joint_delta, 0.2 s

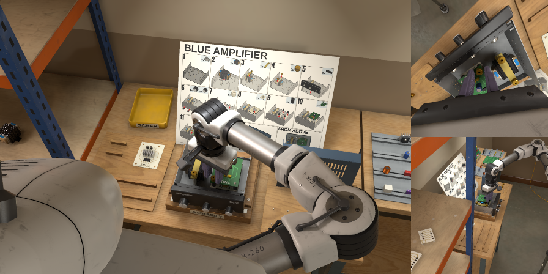R joints 67 103 -96 123 -82 77 77, 646 -46 88, 1 1 -100, 39 92 1, 23. Torso joints 672. Base. Camera 75 -190 961, 61 17 -77, 21 -98 -4

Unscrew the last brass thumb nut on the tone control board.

R495519488496515484791500 B500500500
